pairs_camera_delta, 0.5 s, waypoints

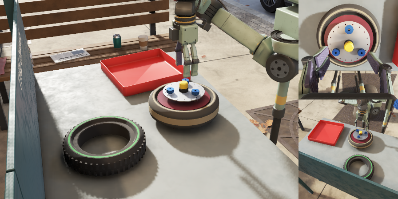R 113 -105 1147, 4 87 49, -31 -46 83, 84. Camera 1547, -4 -87 -49

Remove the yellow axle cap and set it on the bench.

position x=+0 y=+45 z=+27 rotation rx=+0.0 ry=+0.0 rz=+0.1 grip=-41
